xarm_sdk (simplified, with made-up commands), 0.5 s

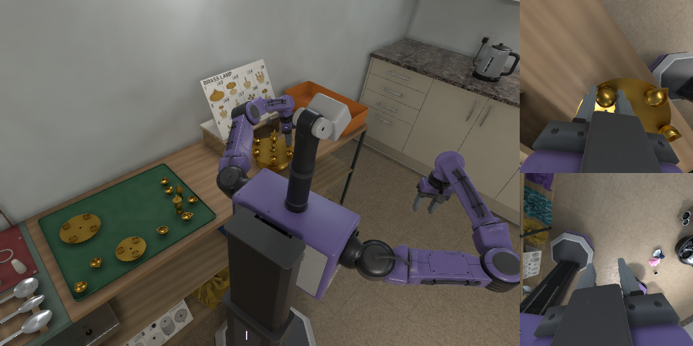R 455 -309 1030, 0 0 -100, 42 -91 0, 42. L 649 366 909, 10 -18 -98, -88 -47 0, 36. Base. Camera -502 -245 1832, 62 42 -67, 59 -81 4
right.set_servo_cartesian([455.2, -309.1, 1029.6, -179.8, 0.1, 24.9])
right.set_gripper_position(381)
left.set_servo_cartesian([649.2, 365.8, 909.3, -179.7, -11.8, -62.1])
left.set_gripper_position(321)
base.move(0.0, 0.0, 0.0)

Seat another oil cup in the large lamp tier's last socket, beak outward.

right.set_servo_cartesian([455.9, -309.0, 1029.3, -179.8, 0.2, 24.9])
left.set_servo_cartesian([648.8, 364.6, 903.6, -179.9, -12.2, -62.0])
left.set_gripper_position(232)
base.move(0.2, 0.0, 0.0)
